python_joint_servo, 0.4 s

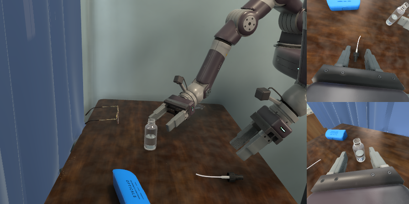R joints -18 56 64 38 147 51 13, 577 81 80, 67 66 -34, 70 -71 0, 66. L joints 25 21 65 106 159 53 -7, 384 272 101, 66 0 -75, 0 -100 0, 44. Torso joints 734. Camera 636 869 432, -4 -94 -34, -100 2 5
right.servo_j([-0.318, 0.984, 1.110, 0.663, 2.567, 0.886, 0.221])
right.gripper.move(0.066)
left.servo_j([0.437, 0.365, 1.139, 1.853, 2.783, 0.921, -0.115])
left.gripper.move(0.044)
torso.move(0.734)

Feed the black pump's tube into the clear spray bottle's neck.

right.servo_j([-0.317, 0.962, 1.119, 0.672, 2.564, 0.883, 0.224])
left.servo_j([0.439, 0.338, 1.143, 1.864, 2.778, 0.910, -0.110])
torso.move(0.696)
